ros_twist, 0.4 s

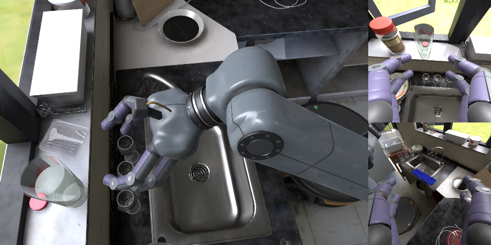R 532 -91 1242, 2 83 -56, 100 -4 -1, 151, tips 22 -87 176, 22 87 176, -22 87 176, -22 -87 176. L 534 878 1138, 53 56 -64, 74 -68 1, 84, tips 22 52 176, 22 -51 176, -22 -51 176, -22 51 176. Camera 346 944 1590, 26 -37 -89, -79 -61 2

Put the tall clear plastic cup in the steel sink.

right_twist: {linear: {x: 0.001, y: 0.001, z: 0.000}, angular: {x: 0.00, y: 0.00, z: 0.00}}
right_gripper: {position: 0.151}
right_thumb: {thumb_x: 0.000, thumb_y: 0.000, thumb_z: 0.000}
right_index: {index_x: 0.000, index_y: 0.000, index_z: 0.000}
right_middle: {middle_x: 0.000, middle_y: 0.000, middle_z: 0.000}
right_ring: {ring_x: 0.000, ring_y: 0.000, ring_z: 0.000}
left_twist: {linear: {x: 0.029, y: 0.049, z: -0.020}, angular: {x: -0.01, y: 0.02, z: 0.25}}
left_gripper: {position: 0.084}
left_thumb: {thumb_x: 0.000, thumb_y: 0.000, thumb_z: 0.000}
left_index: {index_x: 0.000, index_y: 0.000, index_z: 0.000}
left_middle: {middle_x: 0.000, middle_y: 0.000, middle_z: 0.000}
left_ring: {ring_x: 0.000, ring_y: 0.000, ring_z: 0.000}
